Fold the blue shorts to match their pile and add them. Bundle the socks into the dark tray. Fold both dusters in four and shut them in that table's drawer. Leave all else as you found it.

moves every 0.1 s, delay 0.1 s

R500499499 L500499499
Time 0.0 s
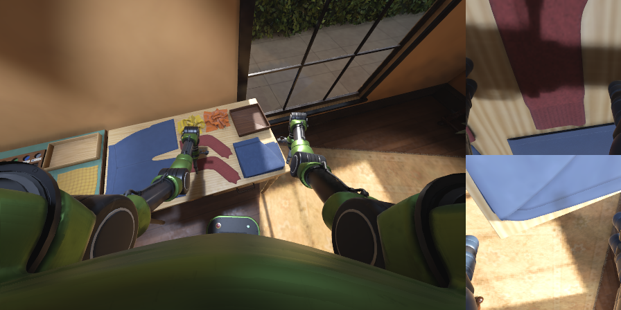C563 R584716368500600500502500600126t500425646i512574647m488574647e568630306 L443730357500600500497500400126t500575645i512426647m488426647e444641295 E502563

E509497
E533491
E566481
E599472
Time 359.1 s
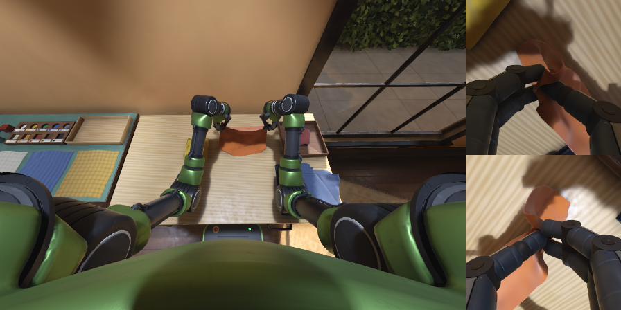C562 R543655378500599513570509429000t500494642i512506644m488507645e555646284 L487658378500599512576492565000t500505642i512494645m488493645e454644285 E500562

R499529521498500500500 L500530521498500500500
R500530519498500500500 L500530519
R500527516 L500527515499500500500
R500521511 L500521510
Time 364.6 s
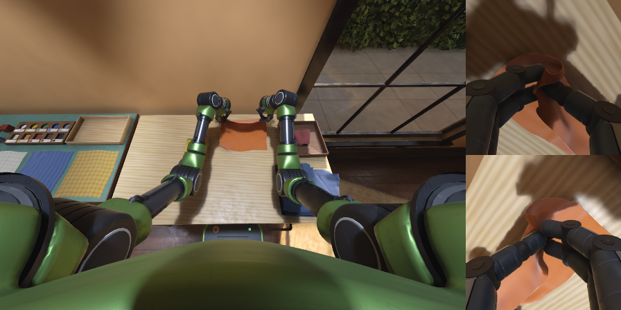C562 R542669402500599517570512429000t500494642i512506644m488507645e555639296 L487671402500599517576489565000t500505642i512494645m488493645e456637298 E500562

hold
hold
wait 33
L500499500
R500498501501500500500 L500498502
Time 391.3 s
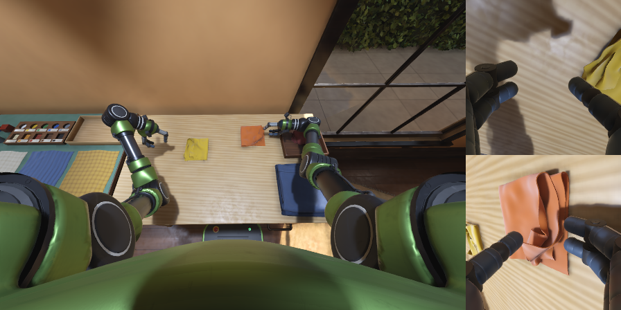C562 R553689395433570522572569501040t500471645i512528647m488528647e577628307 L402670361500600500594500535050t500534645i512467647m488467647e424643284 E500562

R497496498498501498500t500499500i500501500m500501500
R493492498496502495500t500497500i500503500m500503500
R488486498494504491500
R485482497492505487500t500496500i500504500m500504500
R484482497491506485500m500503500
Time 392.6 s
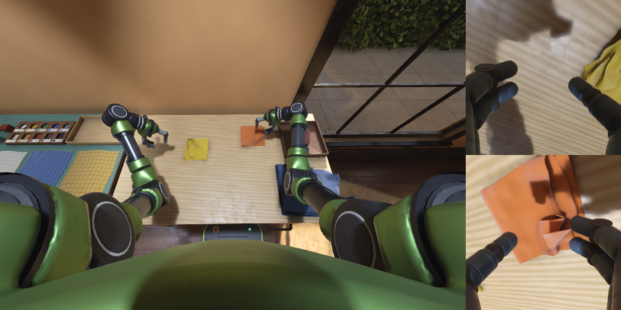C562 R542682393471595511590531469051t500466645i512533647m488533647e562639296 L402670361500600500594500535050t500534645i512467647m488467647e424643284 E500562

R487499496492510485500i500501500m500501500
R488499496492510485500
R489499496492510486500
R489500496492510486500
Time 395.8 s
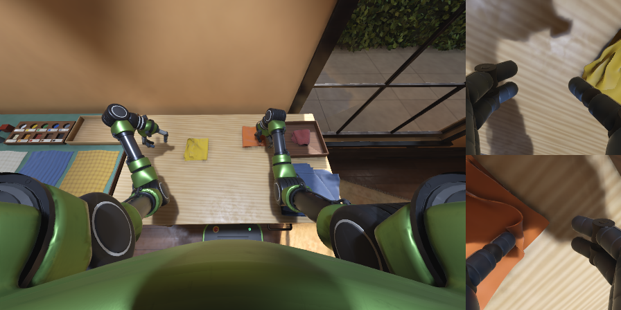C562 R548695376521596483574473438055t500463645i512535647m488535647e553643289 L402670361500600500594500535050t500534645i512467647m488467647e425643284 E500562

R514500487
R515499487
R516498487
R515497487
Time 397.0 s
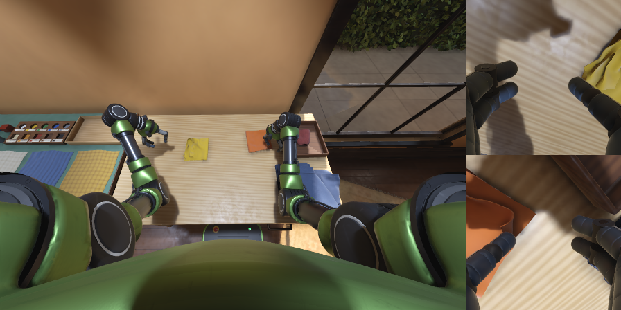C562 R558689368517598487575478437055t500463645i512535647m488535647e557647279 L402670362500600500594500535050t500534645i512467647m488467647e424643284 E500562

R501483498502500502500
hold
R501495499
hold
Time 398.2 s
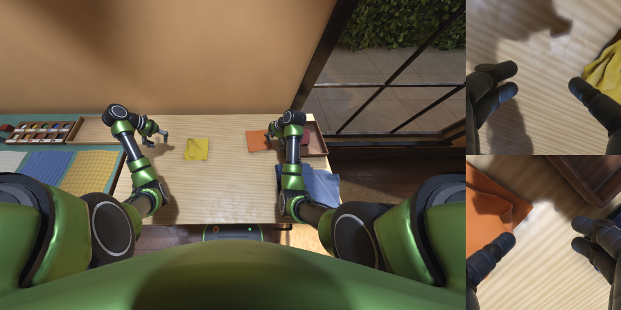C562 R559683367514598489576482437055t500463645i512535647m488535647e558647279 L402670362500600500594500535050t500534645i512467647m488467647e424643284 E500562

R500499499
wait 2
R498487499
R497475499
R495466499
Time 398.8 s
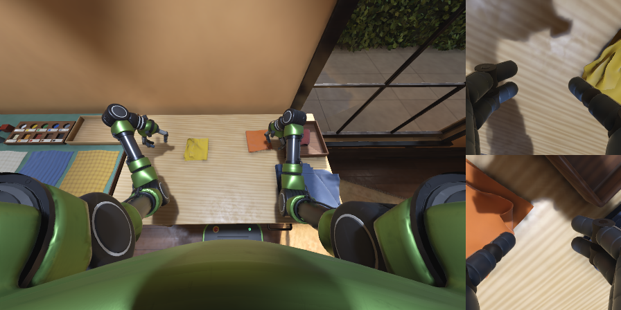C562 R558681367514598489576482437055t500463645i512535647m488535647e558647279 L402670362500600500594500535050t500534645i512467647m488467647e424643284 E500562

R495466499
R498476499501497499500
R501488500503493498500
R504498501505487496500
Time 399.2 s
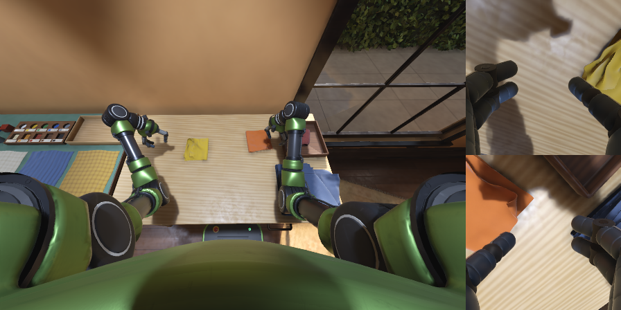C562 R557671367515598490577482438055t500463645i512535647m488535647e557646282 L402670362500600500594500535050t500534645i512467647m488467647e425643284 E500562

R506502502506482494500
R506502503507480492500
R505502504508479492500
R504501504508479492500
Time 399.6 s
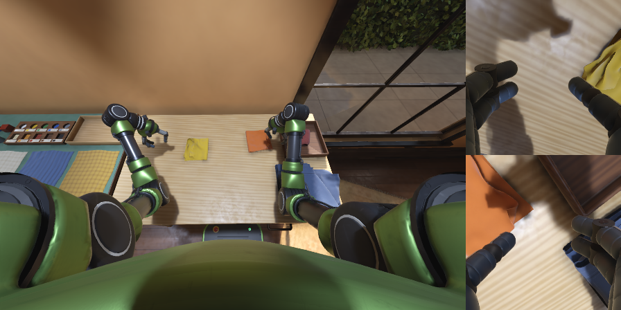C562 R559672369523597501586480453055t500463645i512535647m488535647e557647280 L402670362500600500594500535050t500534645i512467647m488467647e424643284 E500562

R504501504508478493500
R503500504508478493500
R502500505508478493500
R500500505508479493500
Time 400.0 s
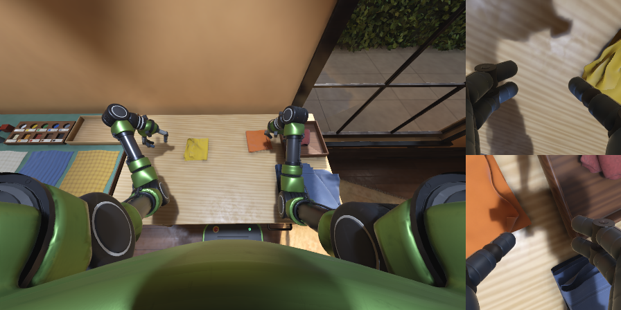C562 R560672371529594517594476475055t500463645i512535647m488535647e557648277 L402670362500600500594500535050t500534645i512467647m488467647e424643284 E500562

R499499505508479493500
R498498504508479493500
R497498504508478493500t500501500i500499500m500499500
R495498504508478493500
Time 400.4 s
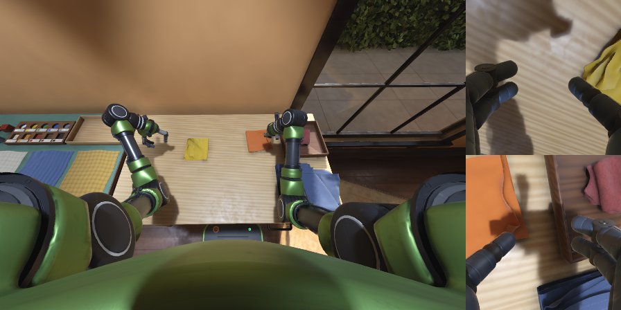C562 R560672373530589534595469497055t500463645i512535647m488535647e556649274 L402670362500600500594500535050t500534645i512467647m488467647e424643284 E500562

R494497504508478493500
R493497504508479493500
R492497503507479493500
R491497502507478494500
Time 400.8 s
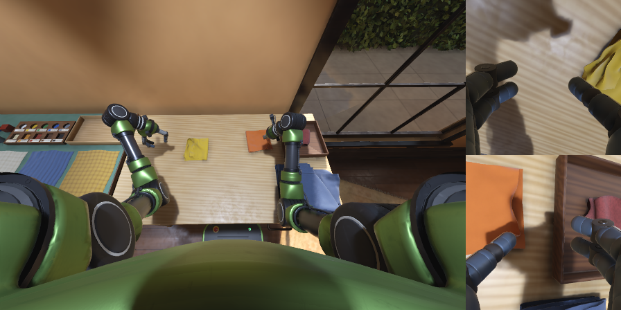C562 R557671376526583549590461518054t500464645i512535647m488535647e556650271 L402670362500600500594500535050t500534645i512467647m488467647e424643284 E500562

R490496502508478494500
R490496501508478494500
R489496500508478494500
R487496499508478494500
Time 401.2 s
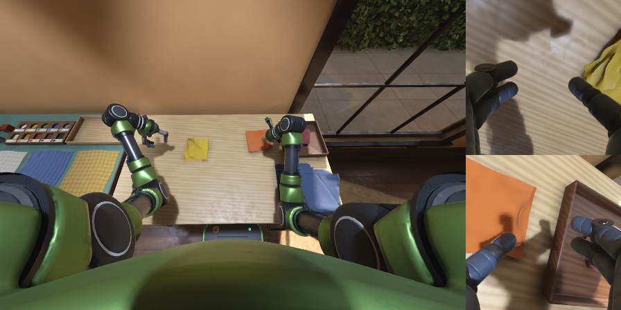C562 R553670377518576562580452536053t500464645i512534647m488535647e556651268 L402670362500600500594500535050t500534645i512467647m488467647e424643284 E500562

R486496498508478494500
R486496498508478494500
R486496496507478494500t500501500i500499500m500499500
R485496495507478494500
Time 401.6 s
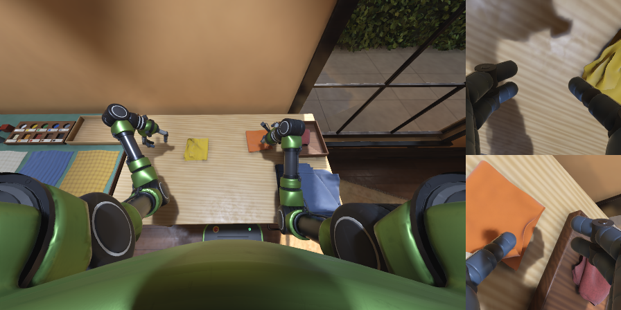C562 R548668377505569572564442551053t500464645i512534647m488535647e556651265 L402670362500600500594500535050t500534645i512467647m488467647e425643284 E500562

R484496494508478494500
R484496493508478495500
R483496492508478495500
R483496491507478495500
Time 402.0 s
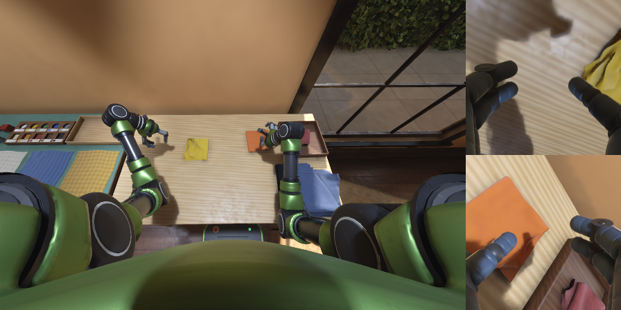C562 R542667375489562578545433559052t500465645i512534647m488534647e555652262 L402670362500600500594500535050t500534645i512467647m488467647e425643284 E500562

R483496490507478495500
R483497488507478495500
R482497487508478495500
R482497486508478495500
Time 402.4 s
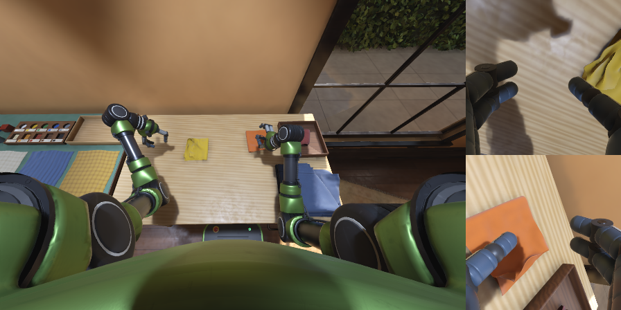C562 R536666372473557578524426563052t500465645i512534647m488534647e555652259 L402670362500600500594500535050t500534645i512467647m488467647e424643284 E500562

R482497485508478495500
R483497483507478495500
R483498482507478496500
R484498481507477496500
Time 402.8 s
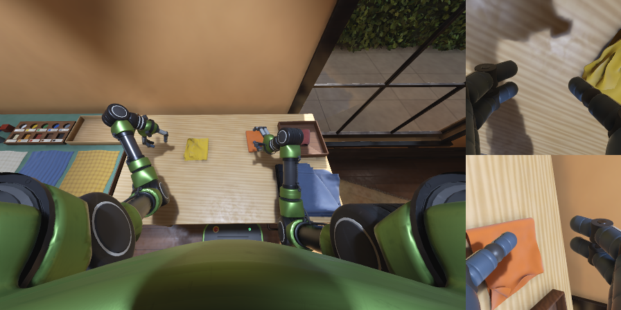C562 R529665367456552573503419559052t500465645i512534647m488534647e555653256 L402670362500600500594500535050t500534645i512467647m488467647e424643284 E500562

R484498480508477496500t500501500i500499500m500499500
R485498479508477496500
R486499478507478496500
R487499477507478496500
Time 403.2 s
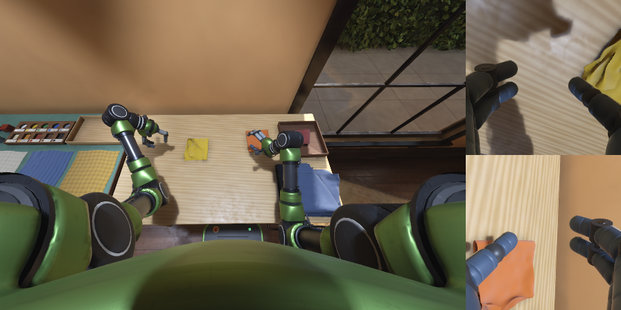C562 R523664360439548563484415550051t500465645i512533647m488533647e555653253 L402670362500600500594500535050t500534645i512467647m488467647e424643284 E500562

R487499476507478496500
R488500475508477496500
R488500474508477496500
R490500474507477496500
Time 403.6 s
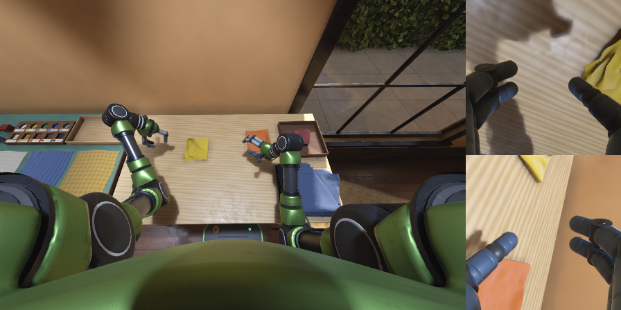C562 R518664351427547549468412536051t500466645i512533647m488533647e555653250 L402670362500600500594500535050t500534645i512467647m488467647e424643284 E500562

R491500474507478496500
R493501477506481497500
R495501481505485498500
hold
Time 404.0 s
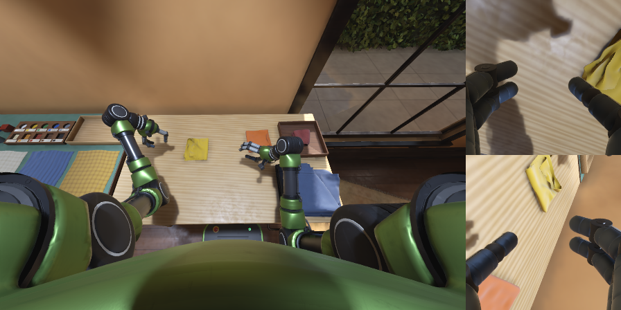C561 R515665343418547534457412519051t500466645i512533647m488533647e555653247 L402670362500600500594500535050t500534645i512467647m488467647e424643284 E500562

R499500494501496499500
hold
hold
hold
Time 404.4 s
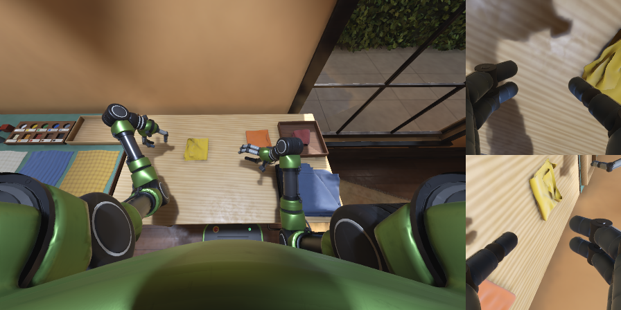C561 R514665341417547530455412516051t500466645i512533647m488533647e555653246 L402670362500600500594500535050t500534645i512467647m488467647e424643284 E500562

B499500498
B498501493
B496503485
B493505476
B491506467
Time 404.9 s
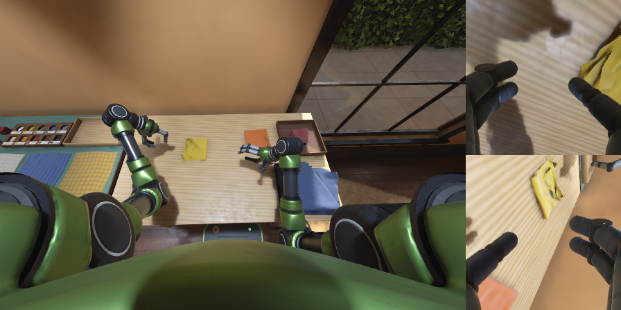C562 R514665341417547530455412516051t500466645i512533647m488533647e555653246 L402670362500600500594500535050t500534645i512467647m488467647e424643284 E500562

B489507460
B487509453
B485510446
B484511440
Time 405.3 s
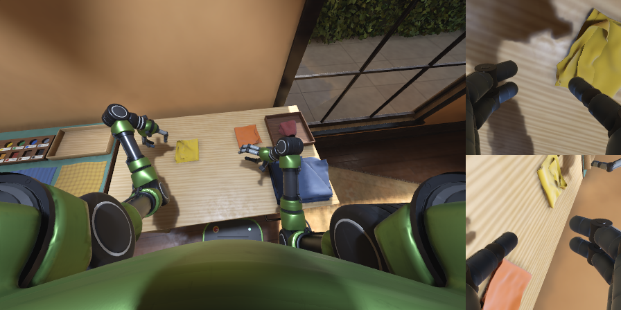C562 R514665341417547530455412516051t500466645i512533647m488533647e555653246 L402670362500600500594500535050t500534645i512467647m488467647e424643284 E500562

B483512435
B481514430
B480515425
R500499499 B480515422
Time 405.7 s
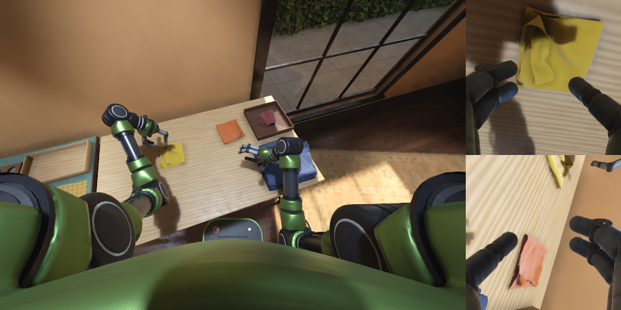C562 R514665341417547530456412516051t500466645i512533647m488533647e555653246 L402670362500600499594500535050t500534645i512467647m488467647e424643284 E500562

B479515420
B478516419
B478516418
B478516418
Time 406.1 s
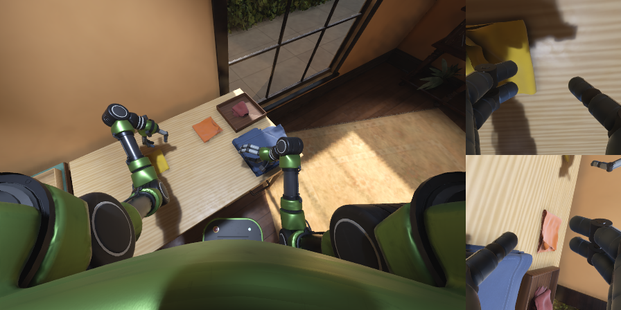C562 R514665341417547530456412516051t500466645i512533647m488533647e555653246 L402670362500600499594500535050t500534645i512467647m488467647e424643284 E500562

B479516419
B479515421
B480514423
B481514427
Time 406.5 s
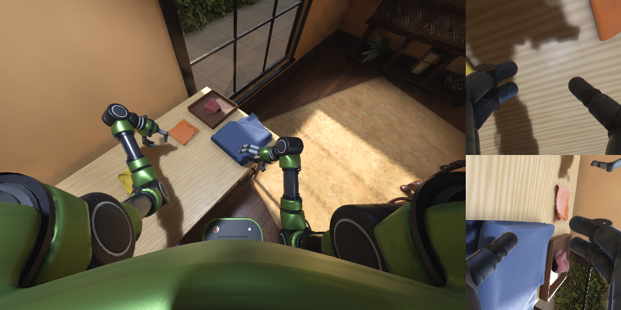C561 R514665341417547530456412516051t500466645i512533647m488533647e555653246 L402670362500600500594500535050t500534645i512467647m488467647e424643285 E500562

B482514431
B483512437
B484510442
B486509449
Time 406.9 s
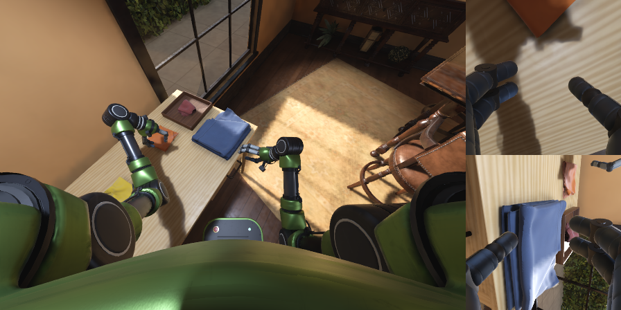C561 R514665341417547530456412516051t500466645i512533647m488533647e555653246 L402670362500600499594500535050t500534645i512467647m488467647e424643285 E500562

B488508456
B490507463
B492506470
B494504479
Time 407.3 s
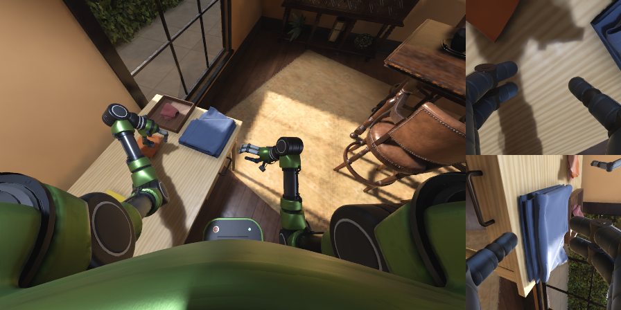C561 R514665341417547530456412516051t500466645i512533647m488533647e555653246 L402670362500600500594500535050t500534645i512467647m488467647e424643285 E500562

B496502488
hold
hold
hold
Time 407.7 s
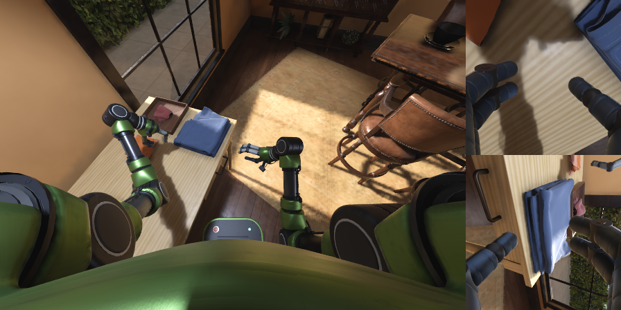C561 R514665341417547530455412516051t500466645i512533647m488533647e555653246 L402670362500600500594500535050t500534645i512467647m488467647e425643285 E500562

hold
hold
R500501498
R500508499
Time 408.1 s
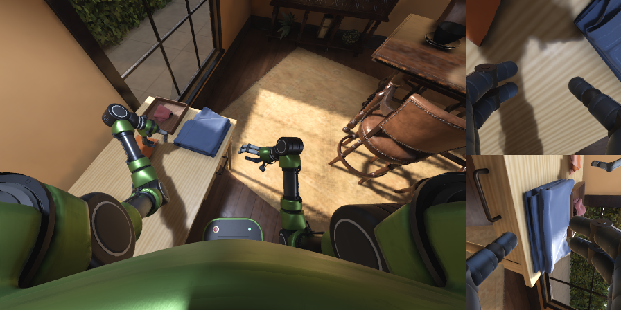C562 R514665341417547530455412516051t500466645i512533647m488533647e555653246 L402670362500600500594500535050t500534645i512467647m488467647e425643284 E500562

R500519499500500501500t500499500i500501500m500501500
R500533499501501502500
R499543498501501502500t500498500i500502500m500502500
R498550498501501502500
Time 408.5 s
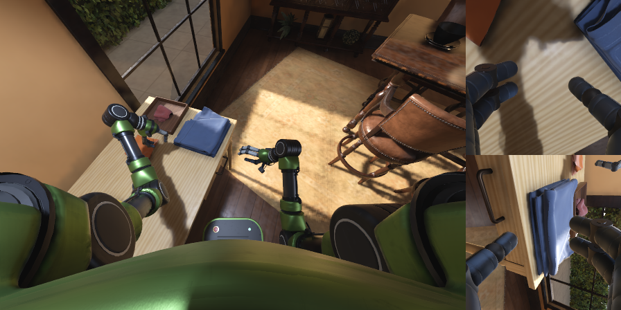C562 R514670341417546530456411516051t500465645i512533647m488534647e555653244 L402670362500600500594500535050t500534645i512467647m488467647e425643284 E500562

R497552499501501502500
R496552500501501502500
R494551501501501502500
R491551502501501502500
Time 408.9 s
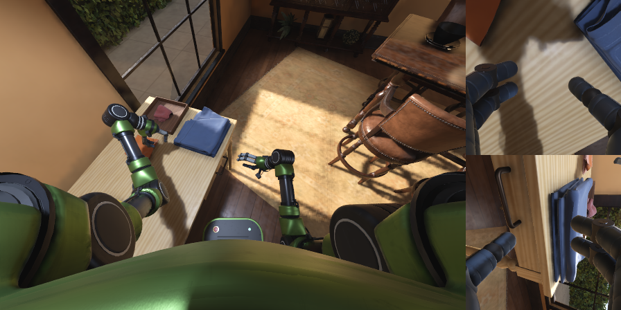C561 R513688341416544531459410515054t500464645i512535647m488535647e555653240 L402670362500600500594500535050t500534645i512467647m488467647e424643284 E500562

R488550504501501502500
R488542504
R490532503501500501500
R494519501
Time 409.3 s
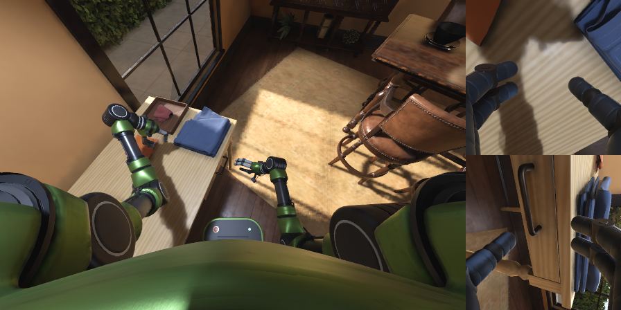C561 R509705343415541532462409514054t500464645i512535647m488535647e556653242 L402670362500600500594500535050t500534645i512467647m488467647e424643284 E500562

hold
hold
hold
hold
R497503500500500501500t500501500i500499500m500499500
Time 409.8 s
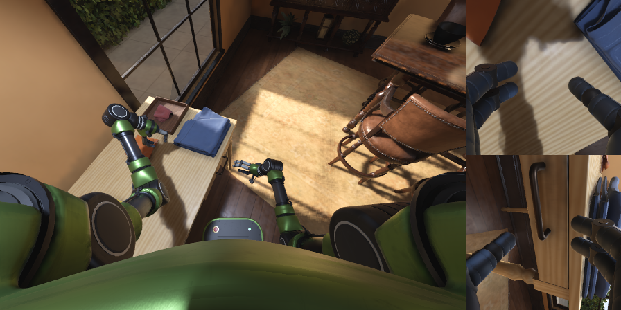C561 R507710343414540532462409514054t500464645i512535647m488535647e556653243 L402670362500600500594500535050t500534645i512467647m488467647e424643284 E500562

R494507501501500502500t500503500i500497500m500497500
R490511503501500504500t500506499i500495499m500495499
R487514504502499506500t500503500i500497500m500497500
R484516504502499507500t500504500i500497500m500497500
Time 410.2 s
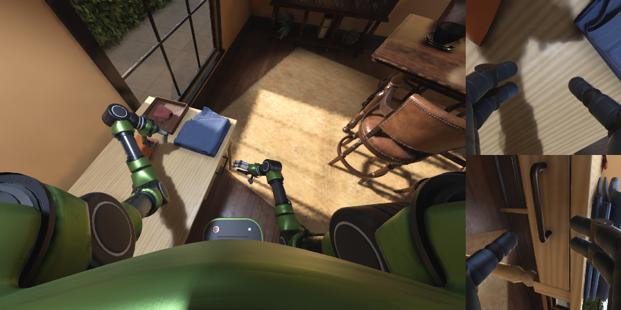C561 R505712344414539532464408513050t500466645i512533646m488533647e556653244 L402670362500600500594500535050t500534645i512467647m488467647e425643284 E500562

R483516504503499507500t500510498i500492499m500492499
R482514505503500507500t500504500i500495500m500495500
R482513505503500506500t500504500
R481511505502500504500t500509498i500492499m500492499
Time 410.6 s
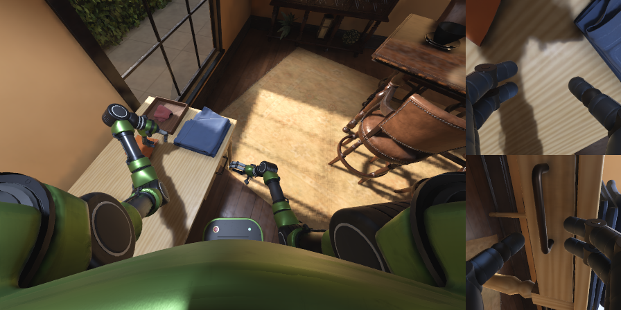C562 R499717345410530532472405510036t500474644i512526646m488527646e555653249 L402670362500600500594500535050t500534645i512467647m488467647e425643284 E500562

R480509506501500503500t500501500i500499500m500499500
R479507506t500506499i500494499m500494499
R479505507t500495502i500503501m500503501
R482504506
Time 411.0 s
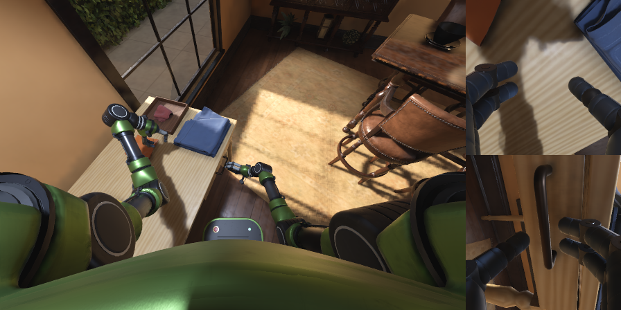C561 R492721348409526533476403509028t500478644i512523646m488523646e554653254 L402670362500600500594500535050t500534645i512467647m488467647e425643284 E500562

R486502505m500503501
R492501502
hold
hold
